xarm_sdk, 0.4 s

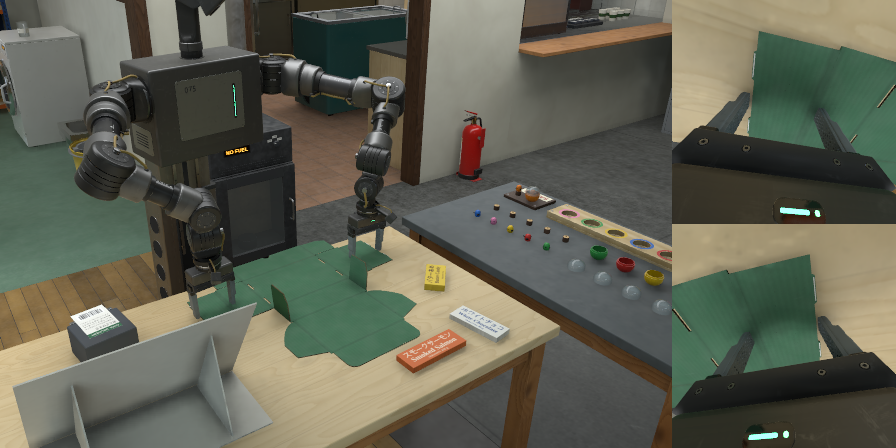R 448 -232 14, 0 4 -100, -10 -99 -4, 90. L 495 267 14, 0 -4 -100, -9 -100 4, 91. Base. Camera 1660 -912 916, -66 60 -44, 67 74 0
right.set_servo_cartesian([448.1, -231.6, 14.3, -177.6, 0.0, -5.7])
right.set_gripper_position(696)
left.set_servo_cartesian([495.2, 266.5, 14.3, 177.7, -0.1, -5.2])
left.set_gripper_position(702)
base.move(0.0, 0.0, 0.0)

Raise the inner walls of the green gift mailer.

right.set_servo_cartesian([450.3, -224.6, 17.0, -177.0, 0.0, -5.7])
right.set_gripper_position(695)
left.set_servo_cartesian([494.5, 257.4, 16.9, 177.0, -0.1, -5.2])
left.set_gripper_position(697)
base.move(0.1, 0.0, 0.0)
